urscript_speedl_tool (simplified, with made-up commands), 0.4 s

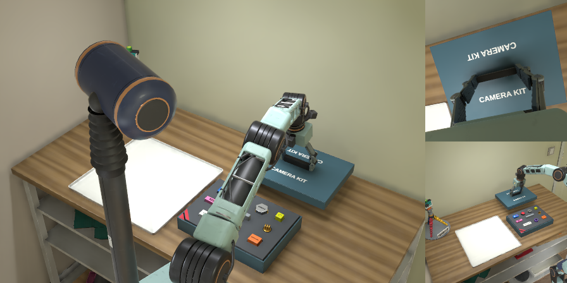R 282 1189 1496, 15 96 22, 83 0 -56, 99. Base. Camera 1307, 0 59 80, 100 1 0

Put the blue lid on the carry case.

speedl(in_tool([-0.155, -0.033, -0.137, 0.00, -0.01, 0.02]), a=5)
rq_move(92)
set_base([0.000, 0.000, 0.000])
